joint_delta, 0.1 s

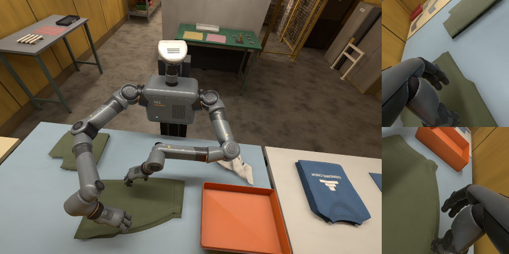R joints 55 52 -46 82 99 -69 -51, 641 -167 86, 4 0 -100, 15 99 1, 54, tips 17 11 124, 27 82 125, 6 82 125, -16 82 121. L joints 63 35 -70 115 66 -56 5, 441 -131 85, 3 0 -100, -10 100 0, 55, tips 17 -11 124, 27 -82 124, 6 -83 124, -16 -83 121. Torso joints 607. Base. Camera 840 89 959, -67 3 -74, -4 100 8

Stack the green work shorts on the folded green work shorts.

R508474494469515471447500t500500500i500500500m500500500r500500500 L510478486477537511445500t500499500i500500500m500501500r500501500 B500500500
